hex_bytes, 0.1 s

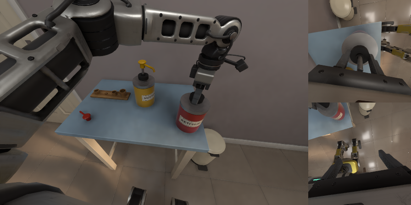R 254 68 59, 0 100 0, 99 0 -14, 110. L 166 260 305, 0 100 0, -48 0 -88, 53. Base. Camera 443, 0 70 72, 100 0 0

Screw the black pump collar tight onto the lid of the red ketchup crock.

8008008008008008000007FD7FB8017FF803A8BA5D800800800
